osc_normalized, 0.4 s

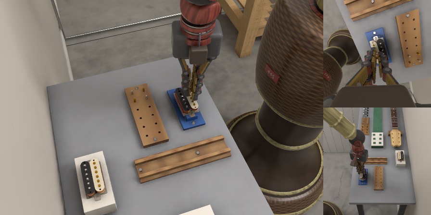R 500 50 73, 0 0 -100, 94 -35 0, 3. Camera 751 464 644, -24 -55 -80, -92 40 0

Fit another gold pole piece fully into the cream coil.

[-0.005, 0.001, -0.021, 0.000, 0.000, 0.000, 1.00]
